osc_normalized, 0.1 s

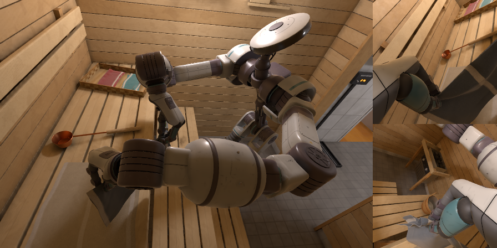R 705 177 714, 25 4 -97, -40 92 -6, 0, tips 20 45 154, 30 62 154, 6 60 155. L 927 278 717, 26 -1 -97, -39 92 -11, 0, tips 20 -45 154, 30 -62 155, 6 -60 154. Base. Camera 888 594 1230, -39 -61 -69, -89 45 11

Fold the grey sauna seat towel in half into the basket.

[0.015, -0.011, 0.003, 0.005, -0.004, 0.007, 1.00, 0.000, 0.000, 0.000, 0.000, 0.000, 0.000, 0.000, 0.000, 0.000, 0.016, -0.007, 0.010, 0.000, 0.000, 0.000, 1.00, 0.000, 0.000, 0.000, 0.000, 0.000, 0.000, 0.000, 0.000, 0.000, 0.000, 0.000, 0.000]
